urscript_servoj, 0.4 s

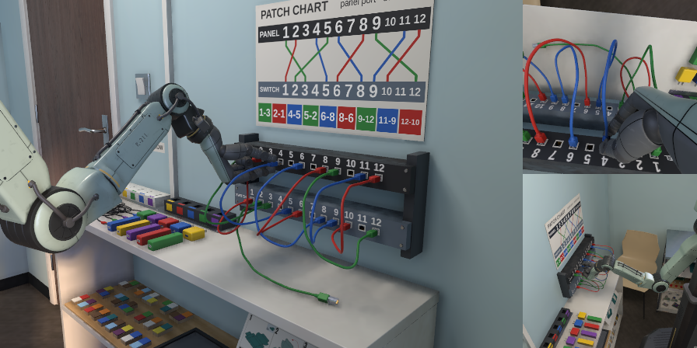R joints -88 23 102 -25 -82 -136, 252 652 223, 72 69 -8, -20 10 -97, 0, tips 18 41 150, 22 65 151, 8 54 76, -14 51 67. Torso joints 644. Base. Camera 698 -254 411, -45 87 -20, 89 45 0
servoj([-1.5302, 0.4065, 1.7745, -0.4433, -1.4290, -2.3776])
rq_move(255)
set_thumb([0.018, 0.041, 0.150])
set_index([0.022, 0.065, 0.151])
set_middle([0.008, 0.054, 0.076])
set_ring([-0.014, 0.051, 0.067])
set_torso([0.644])
set_base([0.000, 0.000, 0.0000])

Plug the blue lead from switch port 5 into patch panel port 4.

servoj([-1.5304, 0.4173, 1.7553, -0.4503, -1.4215, -2.3614])
set_thumb([0.021, 0.063, 0.143])
set_index([0.025, 0.047, 0.145])
set_middle([0.008, 0.054, 0.075])
set_ring([-0.013, 0.051, 0.067])
